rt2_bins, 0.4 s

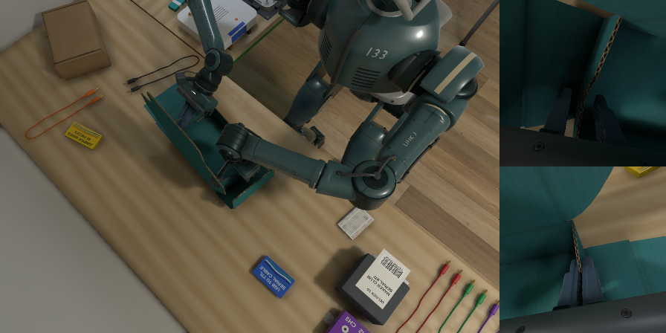R 501 -250 823, 78 -2 -63, -2 -100 0, 3. L 472 -21 818, -7 0 -100, -3 -100 0, 29. Base. Camera 683 259 1725, -24 -28 -93, -73 69 -2

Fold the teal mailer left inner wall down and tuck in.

0 128 128 128 128 128 128 246 132 133 192 127 99 123 186 128 128 128
